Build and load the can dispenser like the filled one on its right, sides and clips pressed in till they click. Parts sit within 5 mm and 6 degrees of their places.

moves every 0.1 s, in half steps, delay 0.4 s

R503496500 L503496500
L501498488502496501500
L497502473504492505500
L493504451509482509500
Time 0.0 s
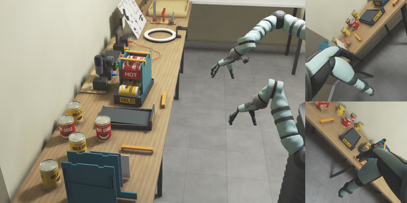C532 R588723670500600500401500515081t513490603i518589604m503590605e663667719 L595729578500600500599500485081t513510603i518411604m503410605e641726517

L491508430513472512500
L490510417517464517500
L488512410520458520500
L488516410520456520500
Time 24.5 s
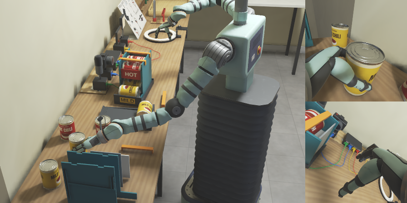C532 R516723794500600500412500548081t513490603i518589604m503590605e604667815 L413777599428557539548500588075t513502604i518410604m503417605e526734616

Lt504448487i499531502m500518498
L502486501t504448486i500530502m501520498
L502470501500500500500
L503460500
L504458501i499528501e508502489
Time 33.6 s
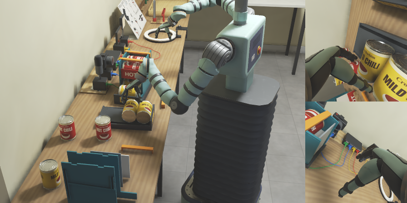C532 R516723795500600500412500548081t513490603i518589604m503590605e604667815 L473759670506584446599486490076t513506605i517419607m504416606e532743634

L472480429526462533500m500499500e512494449
L473482431527462534500
L473482434527462534500
L473482434526462533500
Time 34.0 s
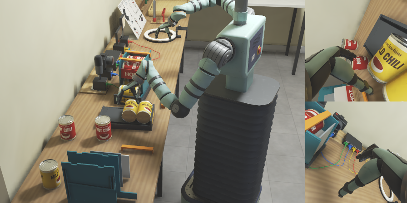C532 R516723794500600500412500548081t513490603i518589604m503590605e604667815 L467755659500591459600504509081t513510604i518412605m503411606e533742625

L473482434526462533500e513496468
L475484438522466531500e511494471
L479486443517474524500e509496477
L484488457513482516500e506496485
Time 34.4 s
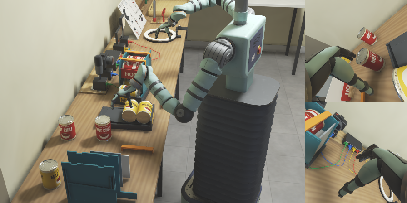C532 R516723794500600500412500548081t513490603i518589604m503590605e604667815 L460751645485596477589523540081t513510603i518411604m503410606e536741615

L490492473509488511500e501496491
L495494487
L501496496499498502500
hold
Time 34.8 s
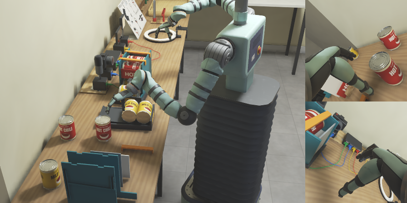C532 R516723794500600500412500548081t513490603i518589604m503590605e604667815 L454748632470594487571531563081t513510603i518411604m503410606e539740609

L502496501500500500500
hold
B502508500
B506521501
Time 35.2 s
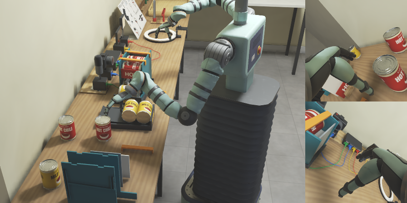C532 R516723794500600500412500548081t513490603i518589604m503590605e604667815 L453748629467594488567532567081t513510603i518411604m503410606e540740607

L497502493 B509534501
B512545501
B514552502
B515555502
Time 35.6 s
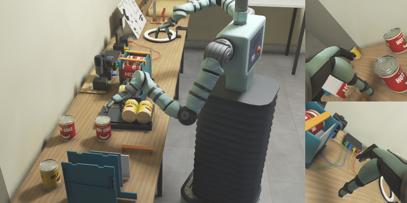C532 R516723794500600499412500548081t513490603i518589604m503590605e603667814 L452747629466593488567533567081t513510603i518411604m503410606e539740607

B515554502
B513548501
B511538501
B507526501
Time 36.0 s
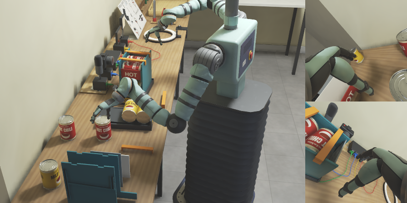C532 R499723776500600500412500548081t513490603i518589604m503590605e589667800 L436748611467594488567532567081t513510603i518411604m503410606e526740592

B503513501
hold
hold
hold
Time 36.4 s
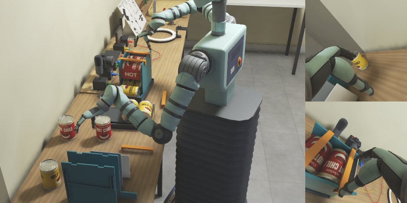C532 R484723761501600500412500547081t513490603i518589604m503590605e574667784 L422748595467594488567532568081t513510603i518411604m503410606e511740577

hold
hold
hold
hold
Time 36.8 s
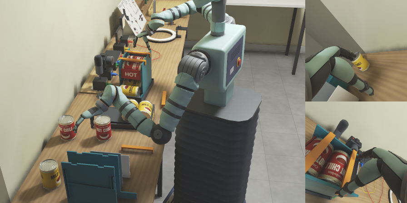C532 R484723761500600500412500547081t513490603i518589604m503590605e572667782 L423747595467593488566533567081t513510603i518411604m503410606e509740574

hold
hold
L493494485504494505500
L480494466509486511500
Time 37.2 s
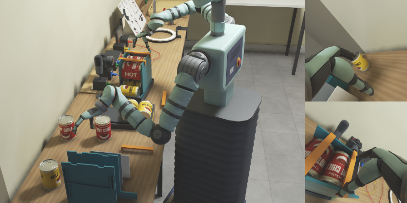C532 R483723760500600500412500547081t513490603i518589604m503590605e571667782 L422748594467594488566532568081t513510603i518411604m503410606e509740574

L470496446517478522500
L464498433522470528500e500492486
L465506426524464532500e500494490
L466514427526460536500e501500498
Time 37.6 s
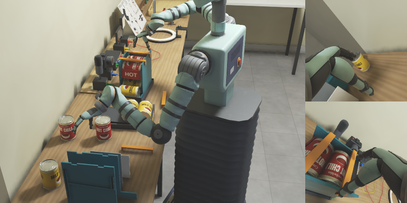C532 R484723760500600500412500547081t513490603i518589604m503590605e571667782 L421747592465593489563533570081t513510603i518411604m503410606e509740573

L471524430528460537500e503506507
L476534434528460537500e502508511
L480546434528460537500e498508516
L484554437526460536500
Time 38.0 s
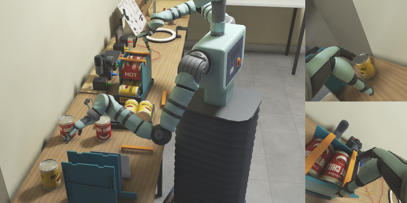C532 R484723760500600500412500547081t513490603i518589604m503590605e571667782 L412748578448585493537530588081t513510603i518411604m503410606e509738571

L490556446522466531500e494512535
L493552458519472526500e493514544
L500540473513480516500e493510537
L500526486507488510500e494506523
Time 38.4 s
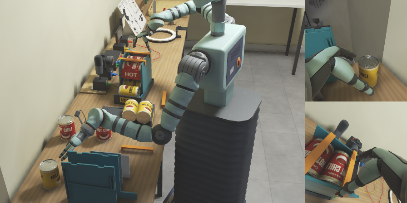C532 R484723760500600500412500547081t513490603i518589604m503590605e571667782 L405757563428569491502515599081t513510603i518411604m503410606e509740573

L502512494e496502512
hold
hold
hold
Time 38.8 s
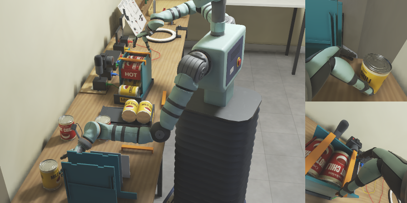C532 R484723760500600500412500547081t513490603i518589604m503590605e571667782 L403767554420558485482501598081t513510603i518411604m503410606e508742580

L491504499
L481510496e476492513
L472518495e466488520
L465524494
L466522493
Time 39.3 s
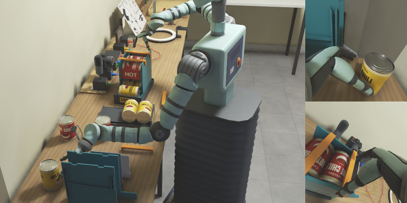C532 R484723760500600500412500547081t513490603i518589604m503590605e571667782 L403768554420557484481500598081t513510603i518411604m503410606e508743582

L472518495
L481510496
L490506497
L496500499
